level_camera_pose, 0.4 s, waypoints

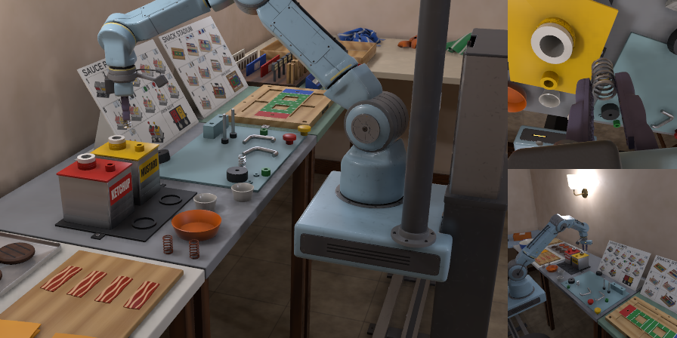R -312 499 1572, 0 100 1, -17 -1 99, 19. Base. Camera 688, 0 38 93, 100 1 0
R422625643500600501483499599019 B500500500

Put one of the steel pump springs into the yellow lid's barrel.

R418624631500600500483500599000
